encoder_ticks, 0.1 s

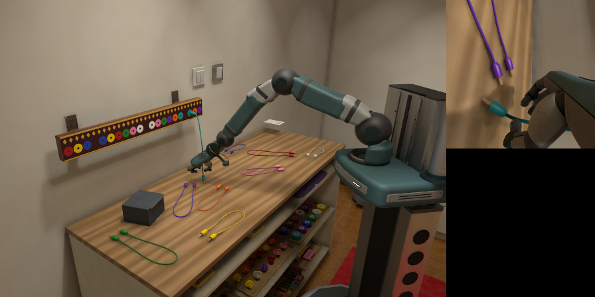R joints 36 61 82 -7 -47, 614 -420 840, -5 -50 -86, 100 -1 -6, 16, tips 17 25 107, 17 69 108, 6 43 74. Torso joints 673. Base. Camera 710 968 1506, -13 -92 -37, -99 15 0
2457,2737,2984,1973,1517,16,17,25,107,17,69,108,6,43,74,673,0,0,2048

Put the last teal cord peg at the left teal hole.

2453,2762,2882,2183,1623,16,18,25,106,17,69,107,6,43,74,672,0,0,2048
